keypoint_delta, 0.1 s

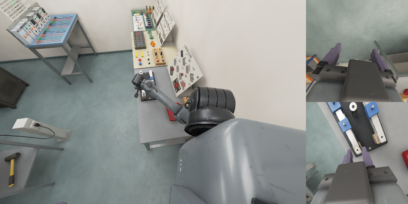R -85 702 522, 5 94 34, 99 0 -15, 32. L -469 705 -243, 0 100 0, 22 0 98, 94. Base. Head -77 60. Camera 1674, 0 87 50, 100 0 0

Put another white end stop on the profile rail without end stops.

R500487500 L500500500 B500500500 E500500
